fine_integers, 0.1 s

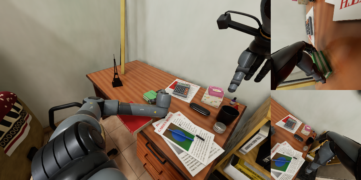R 526 90 375, 0 0 -100, 100 0 0, 96, tips 17 -13 122, 29 106 124, 6 107 125, -18 107 121. L 609 449 38, 3 78 -62, -100 4 0, 87, tips 16 11 122, 28 -92 125, 6 -92 125, -16 -81 121. Camera 106 68 542, 52 63 -58, 77 -63 0
52571,8961,37503,-22214,-22212,13,9600,1682,-1268,12194,2905,10594,12350,560,10698,12462,-1797,10677,12109,60899,44889,3819,-16449,17111,7930,8684,1634,1131,12224,2766,-9164,12472,560,-9243,12503,-1561,-8064,12094

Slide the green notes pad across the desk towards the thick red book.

52570,8966,37504,-22216,-22210,2,9600,1682,-1267,12195,2905,10593,12351,560,10697,12462,-1797,10676,12109,59728,40949,3793,-16485,17137,7969,7199,1978,-2786,12624,2561,-6509,12276,560,-7397,12297,-1568,-8047,12092
